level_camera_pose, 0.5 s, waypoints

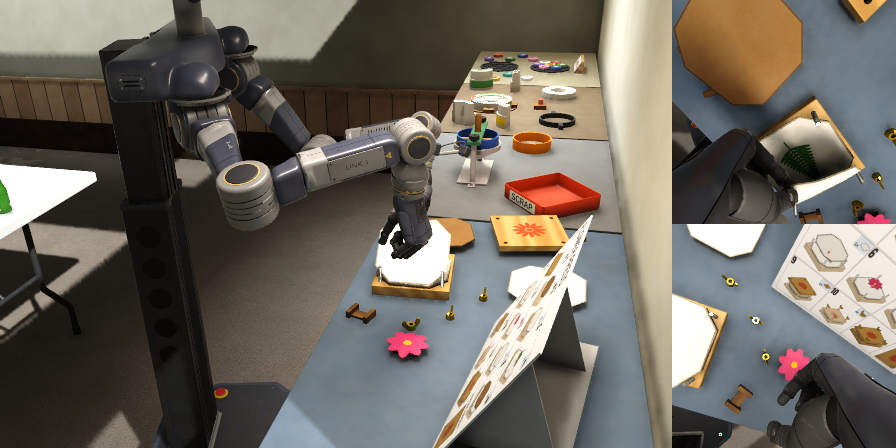R 78 609 1147, -57 74 36, 63 67 -39, 9, tips 15 30 125, 15 64 126, 7 43 74, -10 40 66, -22 39 59. L 161 685 1406, -22 39 -89, 0 -92 -40, 0, tips 15 -39 125, 16 -53 126, 6 -45 65, -10 -42 58, -22 -41 52. Base. Camera 1658, -2 44 90, 100 5 0
R520652537443574536563567461009t500500500i500500500m500500500r500500500l500500500 L540671601478539411500408460000t500500500i500500500m500500500r500500500l500500500 B500500500

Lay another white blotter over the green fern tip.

L541669603478539411500408460015t500512499i498483499m500501506r500501504l501501502
